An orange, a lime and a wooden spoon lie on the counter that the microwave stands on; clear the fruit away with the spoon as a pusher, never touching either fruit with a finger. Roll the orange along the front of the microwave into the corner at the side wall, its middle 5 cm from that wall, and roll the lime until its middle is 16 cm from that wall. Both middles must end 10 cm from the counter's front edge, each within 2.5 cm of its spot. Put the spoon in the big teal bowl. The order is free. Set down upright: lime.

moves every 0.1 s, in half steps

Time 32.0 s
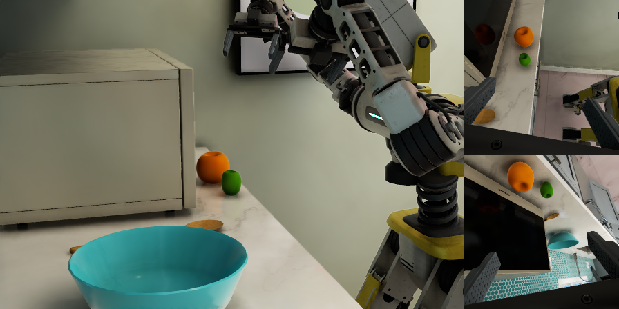C513 R507534693478567429597506475110e565548754 L531534584476568570597517517110e572553510

hold
L496502499500498500500
L491506497500494498495
L481514495499488496500
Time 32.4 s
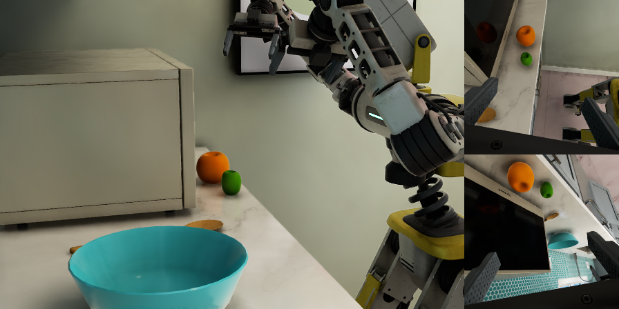C513 R507534693478567429597506475110e565548754 L530535584475568569597516520105e572553509

L471522492499480496496
L462530490501472494500
L456534489501468492496
L452536487499466492500
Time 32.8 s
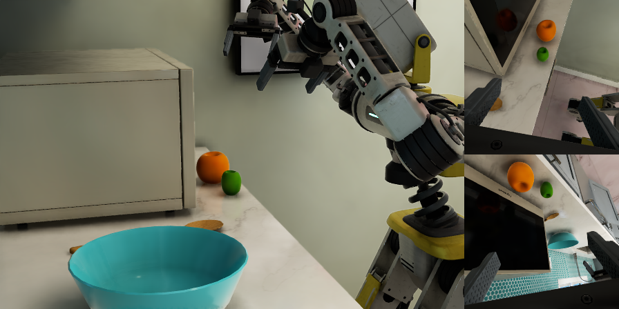C513 R507534693478567429597506475110e565548754 L521542582464569563591511540097e573554509

L449536486499466492495
L451536485501464492500
L451538485501464492496
L451538485499466492500
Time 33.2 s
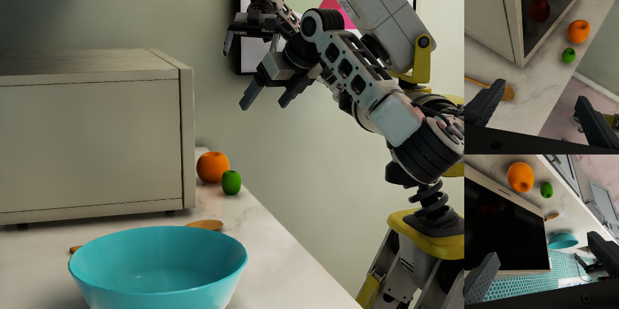C513 R507534693478567429597506475110e565548754 L510550578454572552578505562088e573556508

L453536487499466492495
L453536485499466494500
L453536485499466494496
L453536485501464492500
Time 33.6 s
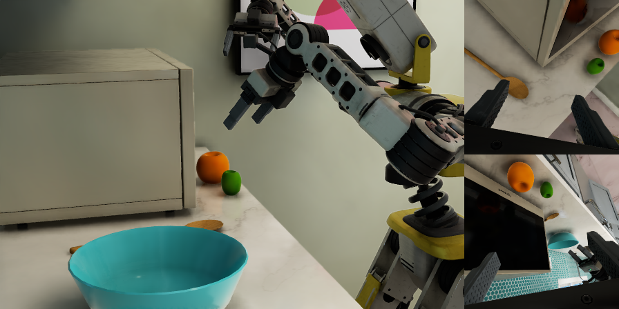C513 R507534693478567429597506475110e565548754 L500558575446575538560502580079e571556510

L453536485501464492495
L453538485499466492500
L455538485499466492496
L455536485499466492500
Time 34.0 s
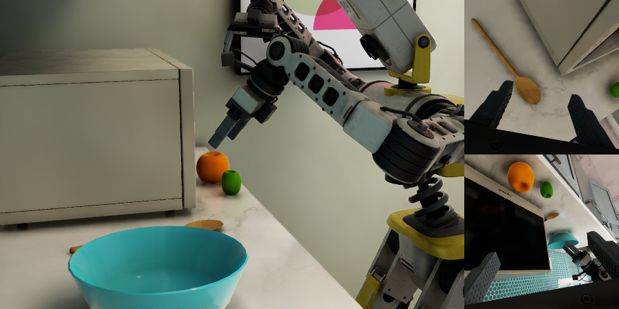C513 R507534693478567429597506475110e565548754 L490566572443579524537499593070e566556513

L455536485499466492495
L455538485501466492500
L455538485501464492496
L455536485499464492500
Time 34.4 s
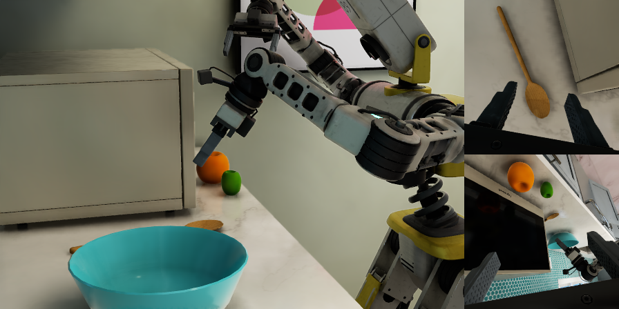C513 R507534693478567430597506475110e565548754 L480574569444583509511497599061e560557517

L457536484499466492495
L457536484499466492500
L457538484499466492496
L457536486499466492500
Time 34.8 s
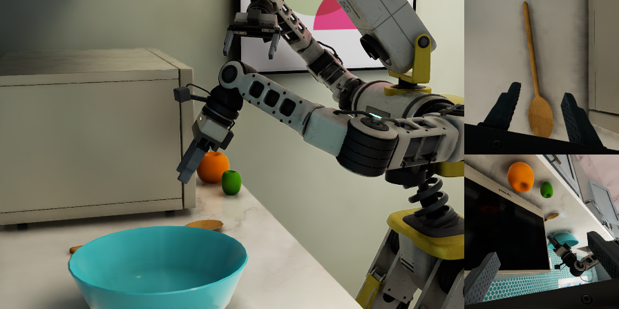C513 R507534693478567430597506475110e565548754 L471582565449586494485498599052e552557524

L457536486501466494496
L459538486499466494500
L461540486499470494500
L463542485499476494500
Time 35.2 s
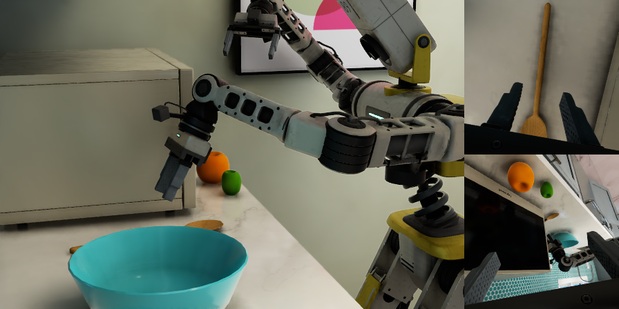C513 R507534693478567429597506475110e565548754 L462591562457588483462499593048e545559533

L465546485499482496500
L470548488500490498500
L476544489500496500500
L485534492
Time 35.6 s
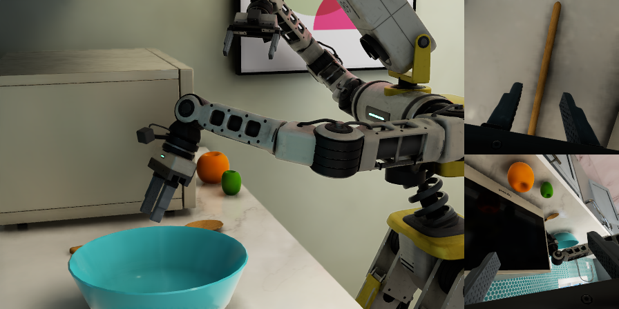C513 R507534693478567429597506475110e565548754 L456600560460589480456500590048e542562538

L489522494
L493512497
hold
hold
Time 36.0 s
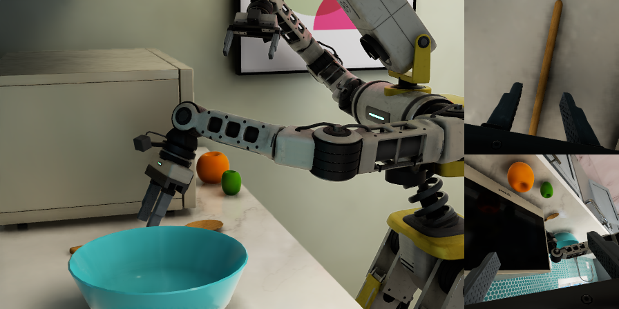C513 R507534693478567429597506475110e565548754 L455603559459589480456500590048e541564539

hold
L500502500
L500506500
L500512500
L500512500
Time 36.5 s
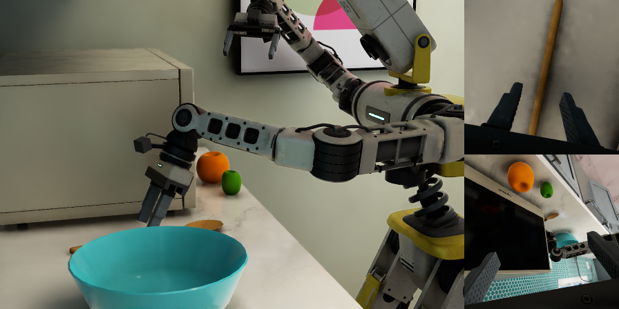C513 R507534693478567429597506475110e565548754 L455604559459589480456500590048e542564539

L500512500
L500510502
L500510502
L500512500
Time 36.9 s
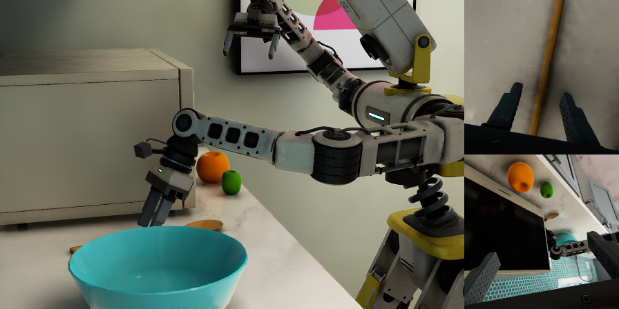C513 R507534693478567429597506475110e565548754 L455606559459589480456500590048e542565539

L500512500
L500512500
L500512500
L500512500
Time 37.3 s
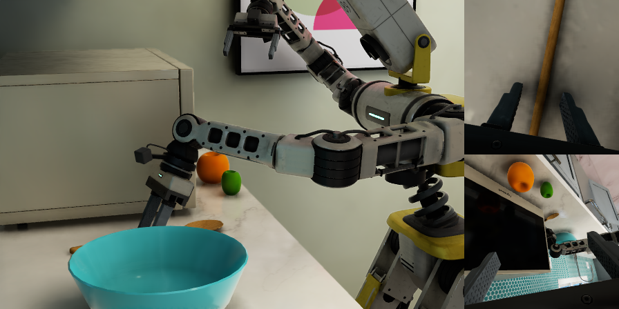C513 R507534693478567429597506475110e565548754 L455609559459589480456500590048e542567538

L500512498
L500512500
L500512500
L500500500
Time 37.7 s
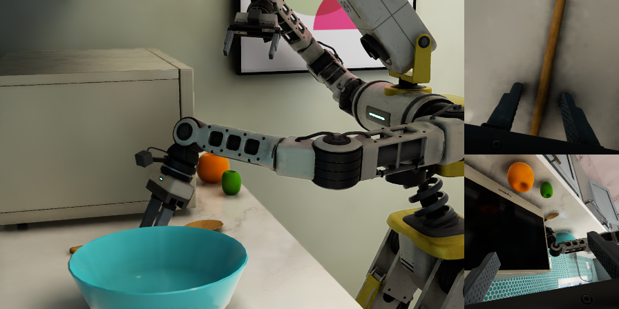C513 R507534693478567429597506475110e565548754 L455610559459589480456500590048e542567538

hold
hold
hold
hold
hold
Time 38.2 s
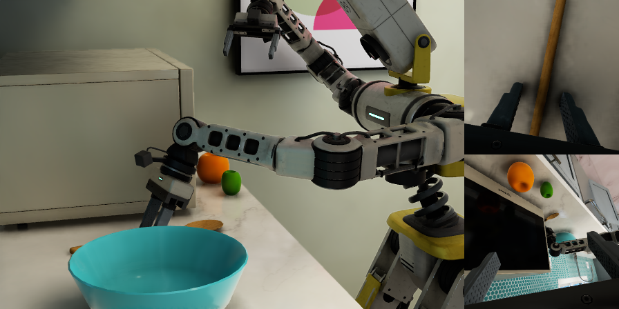C513 R507534693478567429597506475110e565548754 L455610559459589480456500590048e542567538

L500500500500500500460
L500500500500500500460
L500500500500500500467
hold
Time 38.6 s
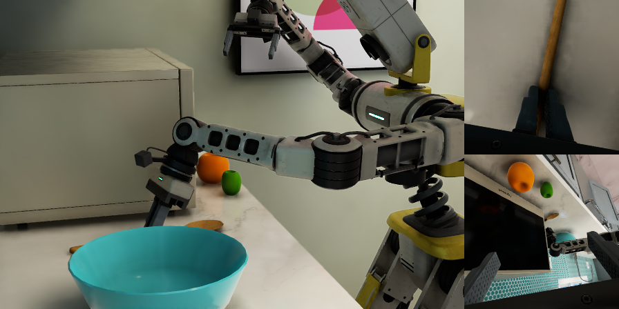C513 R507534693478567429597506475110e565548754 L455610559459589480456500590010e542567538

hold
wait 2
L500498498
L502492498500502500500
L507486495500508500500
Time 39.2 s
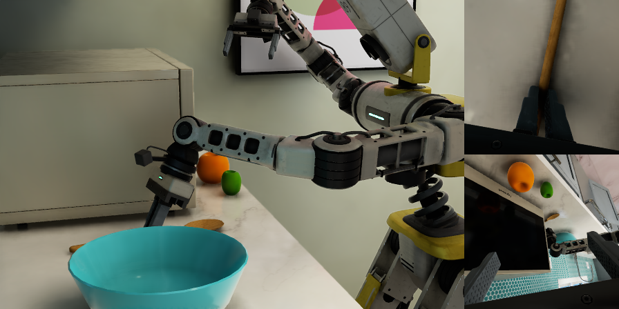C513 R507534693478567429597506475110e565548754 L455609559459589481458500591010e542567538

L513484490500514500500
L522484485500522500500
L530484481500530500500
R502502498500498502500 L535486478500534500500
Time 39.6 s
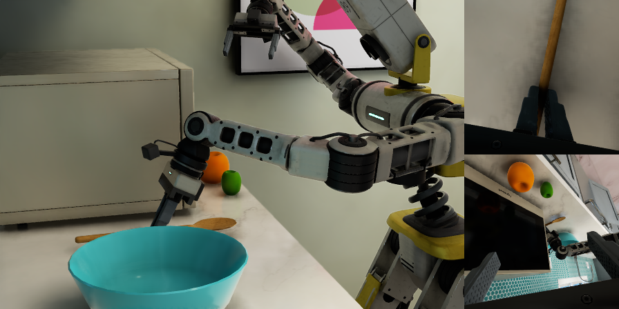C513 R507534693478567429597506475110e565548754 L460606556456589488475500597010e547566530

R503506495500496502500 L537490480502536500500
R505510493503492504500 L533492481502536500500
R506516489503488508495 L530494483500538500500
R508522485506484511500 L530498485500538498500
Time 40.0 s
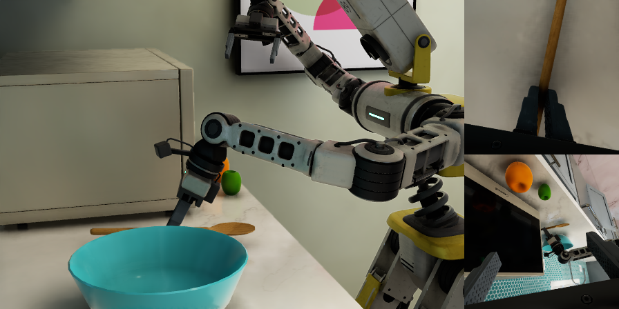C513 R508536691480568429598510481108e563551754 L467604552454589500499500600010e556567520

R509526480506482511495 L528498488500536500500
R513530478506478513500 L530498487500536500500
R515534478506476515497 L532498487500536500500
R515536478508476515500 L534498487500538500500
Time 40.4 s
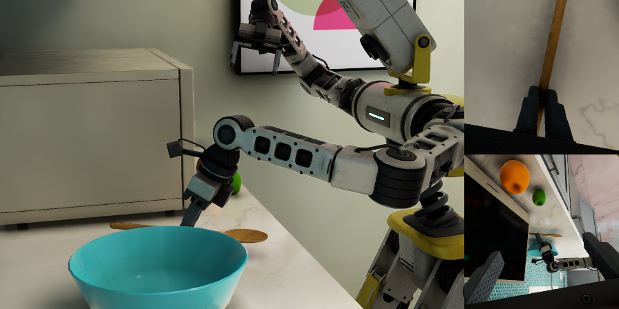C513 R510543687484569430598520497100e559558754 L474604549456589512526500597010e563568515

R514534476508474515497 L538500484500538498500
R512534476506474515500 L538500486500536498500
R513534478506476515497 L539498490500536500500
R513536480506476515500 L536500499500538500500
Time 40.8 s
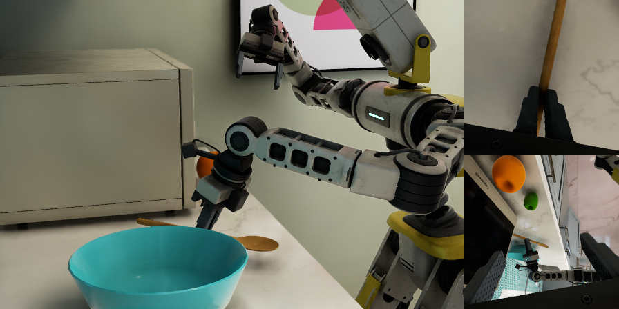C513 R514551681489572431593532519094e555565753 L483604546462589525555500584010e570569510

R513536480508476515497 L533500505500538500500
R511536480508474515500 L530500512500538500500
R511536480506474515497 L531500516500536500500
R509538480506476515500 L531500518500536500500
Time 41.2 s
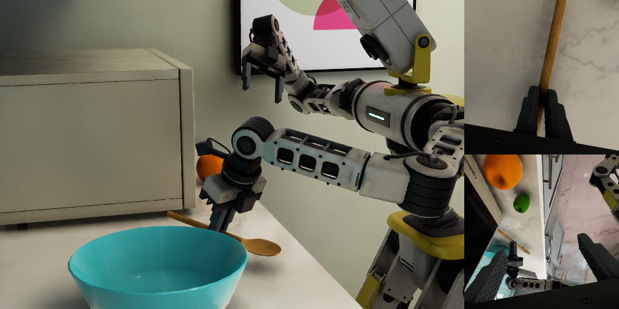C513 R516559676494574433583541538088e551571751 L490604549470589534576500565010e573570509

R509538482506476515497 L531500518500538500500
R509536482508474515500 L535500515500538498500
R509536482509474517497 L536500511500536498500
R509536482507476517500 L534500511500536500500
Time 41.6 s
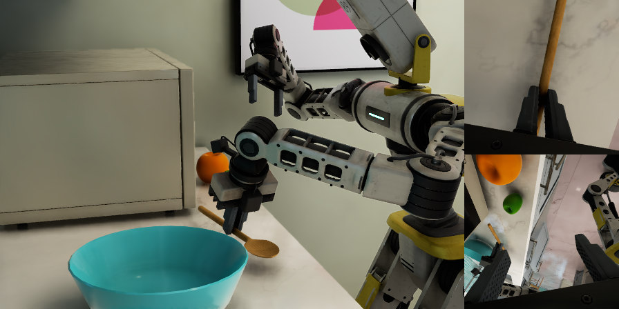C513 R518567672497578437569548555082e549575749 L497604552481589541591500542010e574571508

R509538482506476515500 L531500516500538500500
R507536483508476515500 L526500522500538500500
R505536483508476515495 L521502529500536500500
R506536485506476515500 L515504534500536500500
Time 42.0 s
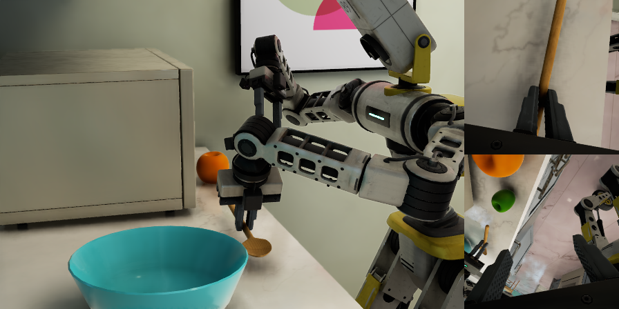C513 R520575669499581441552551569077e547579747 L502604557493589545599501515010e573571509

R504538485506474515497 L510502539500538498500
R502538486506474515500 L510502537500538498500
R502536486506476515497 L509502535500536500500
R504536485508476515500 L509502531500536500500e476496516
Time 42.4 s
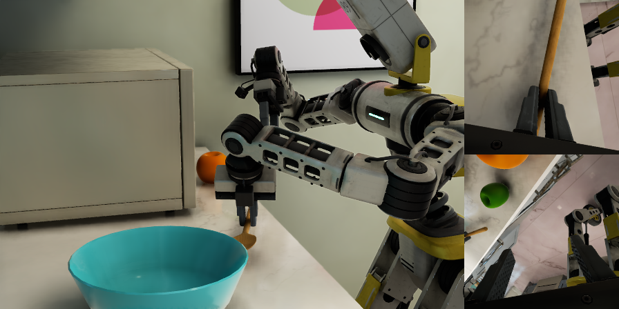C513 R520583665500584445532552579071e545584745 L504604565506589545599500487010e567572513

R504536485508476515497e488520486 L508502529500536500500
R502534486506478515500 L507506529500536500500
R500532488506478513500 L506510527500534500500
R500526490506482511500 L504514526500532500500
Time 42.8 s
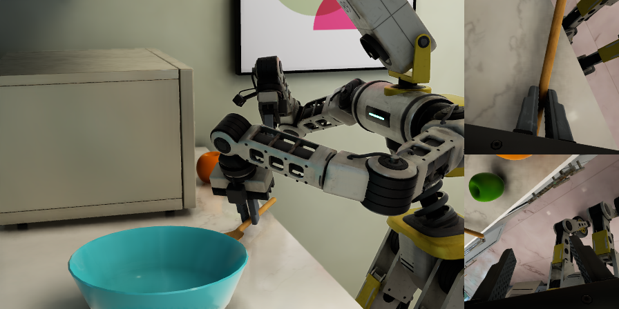C513 R521591662500586450512550586068e543588743 L506606571518589542592500461010e560572517

R501520492503486510500 L503518522500528500500
R501514496503490508500 L500518516500520500500
R502510498503494504500 L500514510500512500500
R500504498 L501510506500506500500
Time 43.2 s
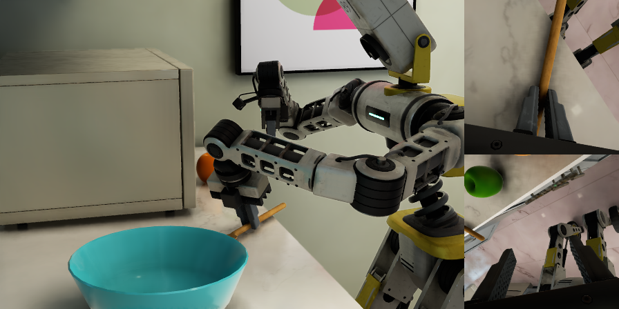C513 R521593661500587451504549587068e543589742 L506609574523589539586500449010e557573521

L500508502
hold
hold
hold
L500500500500500500523
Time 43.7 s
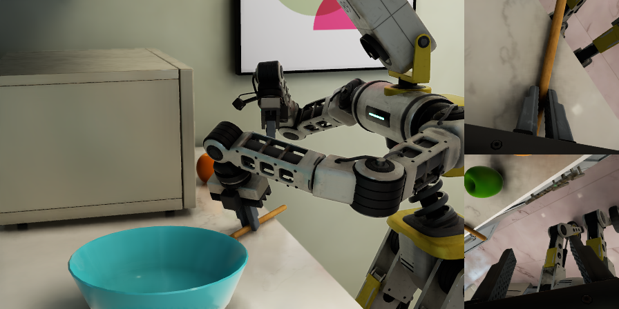C513 R521593661500587451504549587068e542589741 L506610574523589539586500449010e556574521

hold
hold
hold
L500496500500500500503
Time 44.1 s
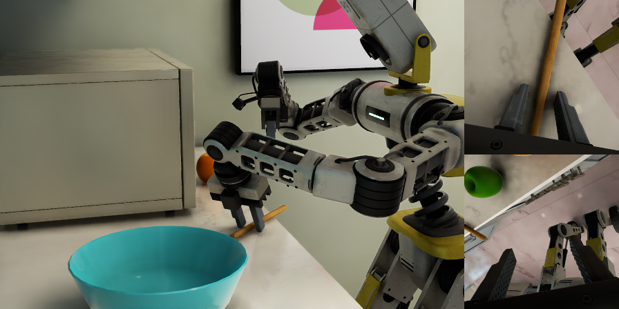C513 R521593661500587451504549587068e542589741 L506610574523589539586500449033e556574521

L500488498
L497478496500498500506
L499466492
L502456486500494500504
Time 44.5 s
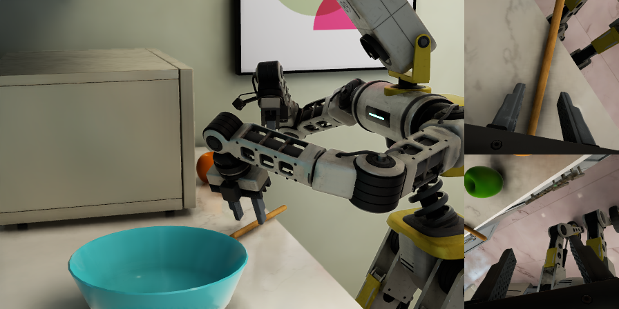C513 R521593661500587451504549587068e542589741 L506604573523589539587500450046e556572521

L507452477500486500500
L511454468500478500500
L514462459500470500500
R499500496500498502497 L517470455500466500500
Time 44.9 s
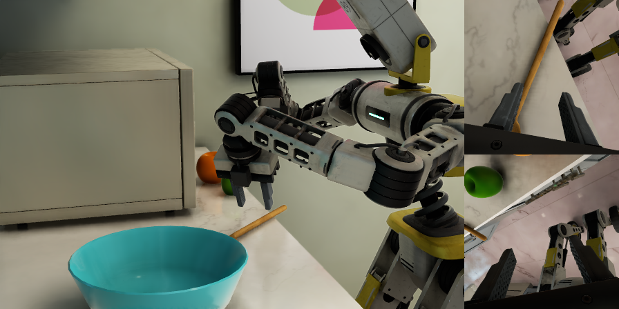C513 R521593661500587451504549587068e542589741 L508595566515589543594500467046e562568515

R498500488501496504500 L517476455500466500500
R498500474503492506500 L515480455500464500500
R495500456505486507500e448492465 L514486457500464500500
R493500440506480511497e436494449 L514490459502464500500
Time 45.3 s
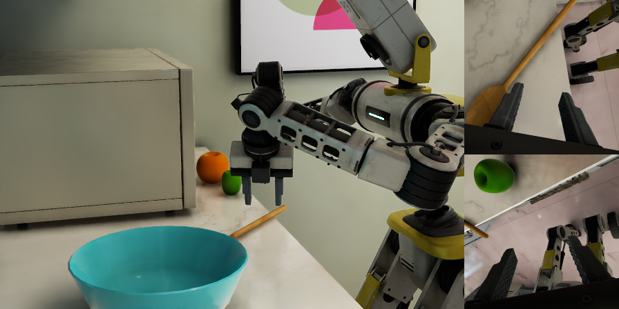C513 R520593656499588453497547588065e536589737 L511592557504589545599501490046e573567509

R491500429506476515500e427494434 L516490459502464498500
R490500423507472517500e429484430 L516490457500464498500
R490500421507472519500e435474429 L514490457500464500500
R492500420507474517496e442472426 L512490462500464500500
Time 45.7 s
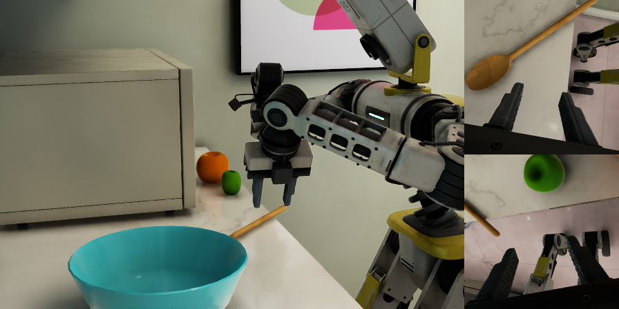C513 R518594638497591458471539587058e520585722 L515589547491589545598500521046e583566504

R492502420507472517500e450470423 L513492464500464500500
R490502421507472517500e456474422 L509494468500464500500
R490500421507472517500 L508496474500464500500
R490500419507474517495 L507496477500464500500
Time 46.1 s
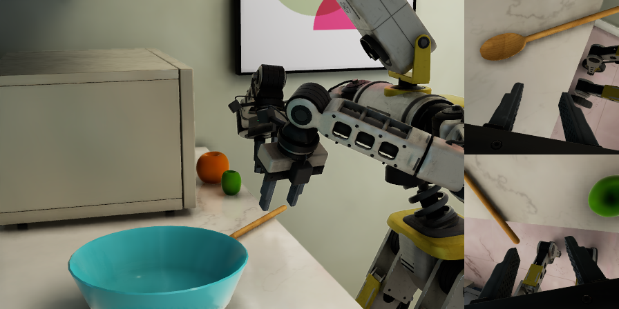C513 R516594622494592462452530582058e510580704 L517588541480589541590500543046e593565501

R490500419507474517500 L507496479500464500500
R490500421507472519500 L507498481500464500500
R490500421507472519500 L505498481500464500500
R490500421507474517496 L505498479500464500500
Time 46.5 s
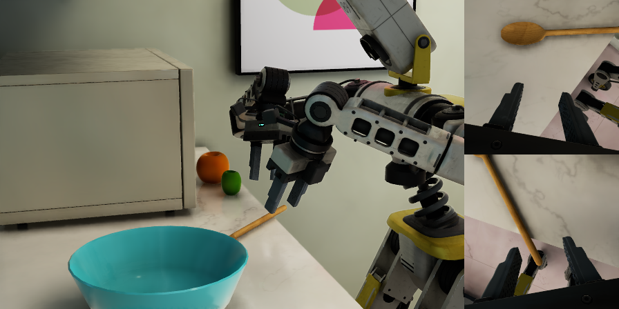C513 R513594603488593466430516570049e506576686 L518587536469589533573500569046e600564500

R490500419507474517500 L505498479500464500500
R488502421507474517500 L505498483500464500500
R489506427506476515500 L504498487500464500500
R488514437506480511500 L500498490500464500500
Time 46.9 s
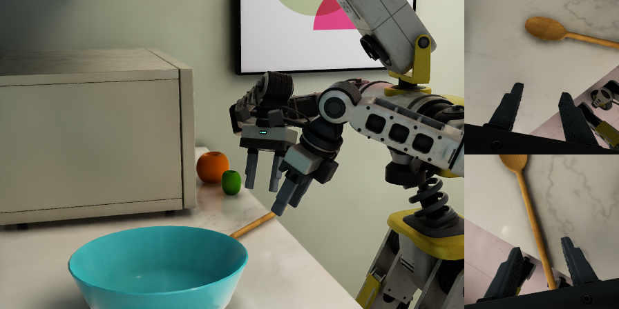C513 R511595586483594469417504556049e506571670 L519587533461589524552500586046e605563500

R488528449503486510500 L499498494500464500500
R490536461501490506497 L499500494500464498500
R492540475 L499500496500464498500
R492536485 L499500496500464500500e500494502
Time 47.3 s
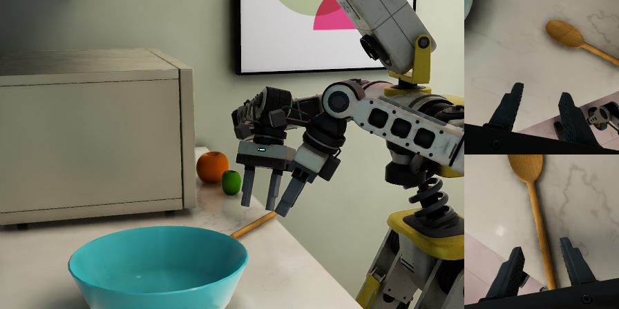C513 R509603579482594470414500551046e508573663 L519587532456589512527500596046e606563500

R495528493 L499500496500464500500
R497514496 L499500496500466500500
R500506498 L500502498500470500500
L500500498500476500500
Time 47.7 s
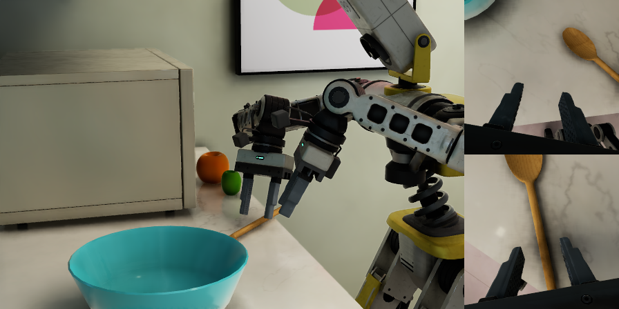C513 R508606578482593469414500551046e508575663 L519587531455589501503500600046e605562500

L500500498500482500500
L500500498500490500500
hold
L500500500
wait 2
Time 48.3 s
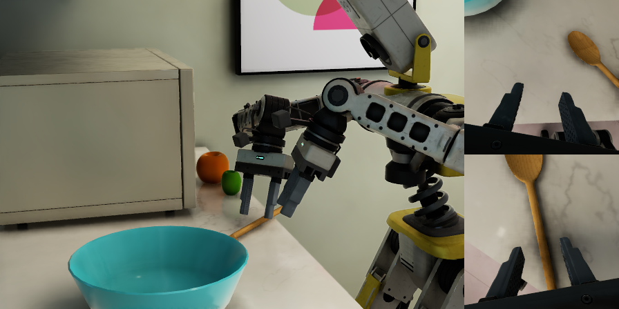C513 R508606578482593469414500551046e509575663 L519587531455589498496500600046e604562500

Re497488505
Re492462511
Re491444509
Re493436509
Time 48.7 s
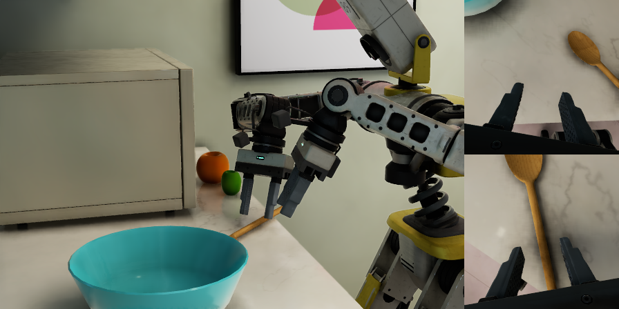C513 R508606578482593469414500551046e507568665 L519587531455589498496500600046e604563500

R500500500e497436509
Re501434506
Re504440501
hold
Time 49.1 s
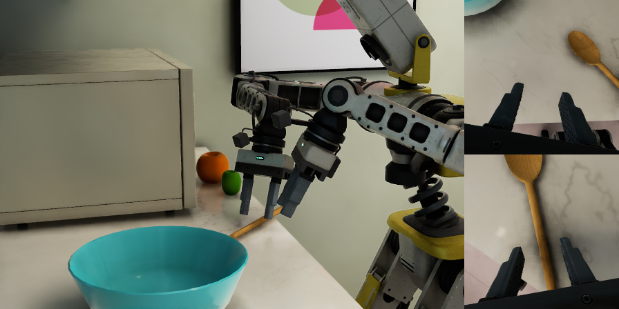C513 R508606578482593469414500551046e507554666 L519587531455589498496500600046e604563500

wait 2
R500500500
hold
R500502500
R500506500
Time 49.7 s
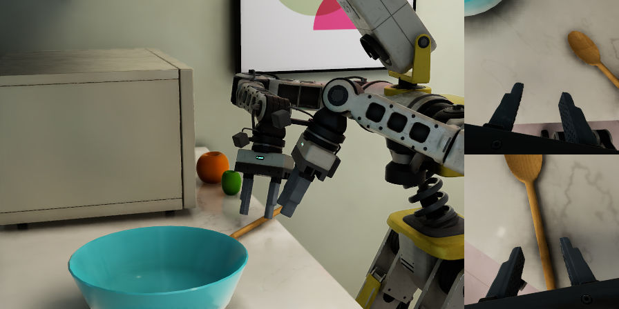C513 R508606578482593469414500551046e507554666 L519587531455589499496500600046e604563500

R498512500
R498516500
R498518502
R498516502
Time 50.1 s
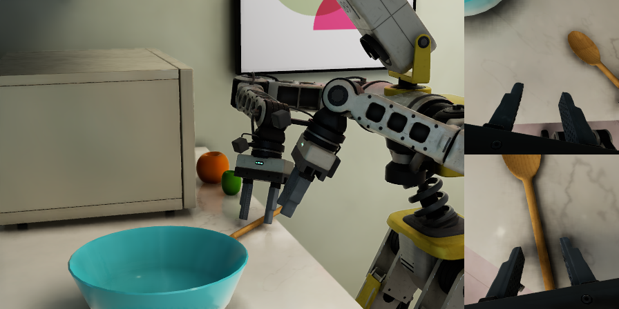C513 R508609578482593469414500551046e507555666 L519587531455589499496500600046e604563500

R498512500
hold
hold
hold
R500500500500500500460
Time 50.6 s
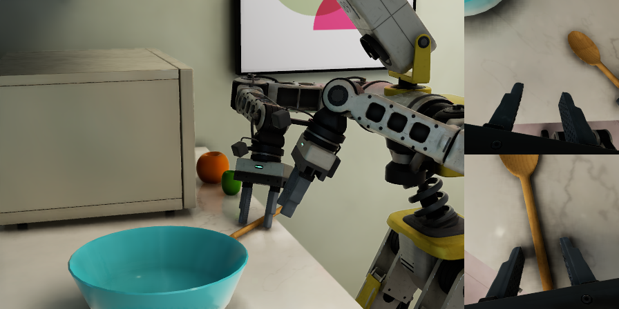C513 R508610578482593469414500551046e507556666 L519587531455589499496500600046e604563500

R500500500500500500460
R500500500500500500460
R500500500500500500487
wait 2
R502498500
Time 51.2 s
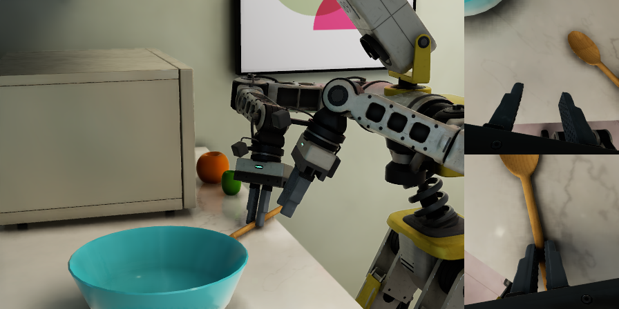C513 R508610578482593469414500551010e507556666 L519587531455589499496500600046e604563500

R502494502
R505486505500502498500
R511478517499506496500
R519472530497512492500
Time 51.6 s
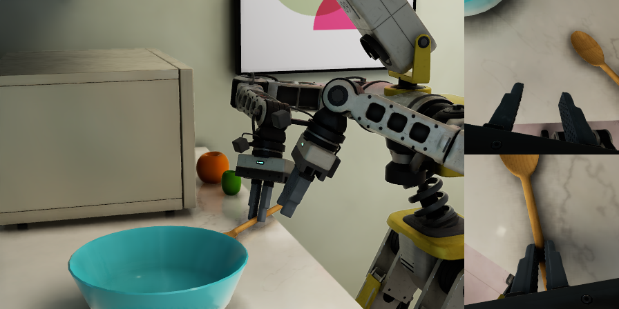C513 R509608580483594470415502553010e507555668 L519587531455589499496500600046e604563500

R527466542496516488500e495480545
R533464556496520484500
R536464563493524483500
R535464568493524481500
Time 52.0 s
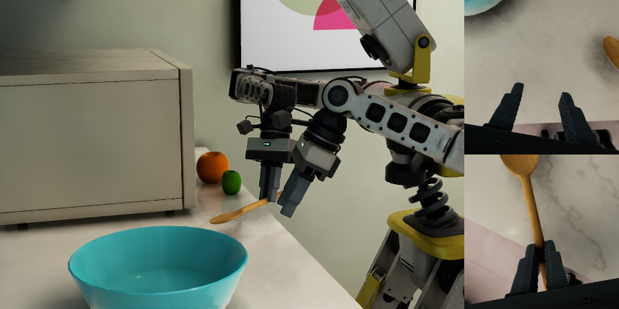C513 R516600591488594468425512565010e506552679 L519587531455589499496500600046e604563500

R533466572493524481500
R529468572493526481500
R525468569493526483500
R517466568493526483500
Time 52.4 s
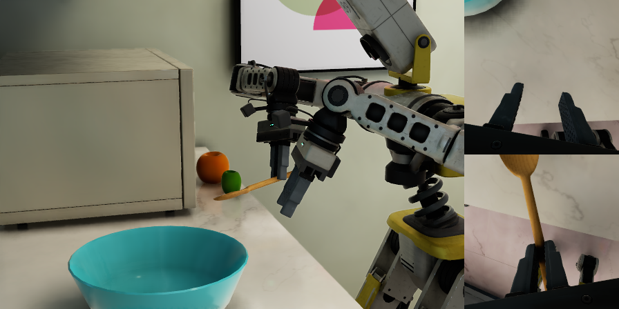C513 R522593606494593464441526576010e507551695 L519587531455589499496500600046e604563500

R510466567491526483500e521496582
R504468564491524483500e526494579
R500472555492522485500
R498478543494518489500
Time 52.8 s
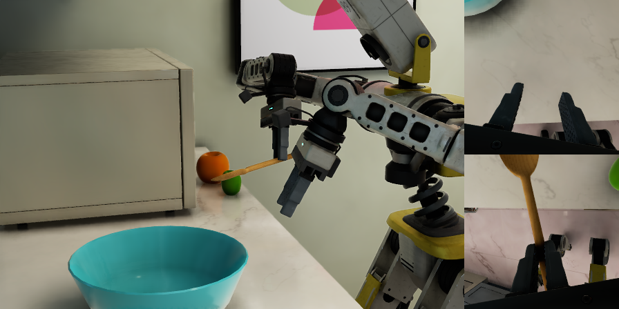C513 R523587618497591459457536583010e512550712 L519587531455589499496500600046e604562500

R499486531497512492500
R499490518497506496500
hold
hold
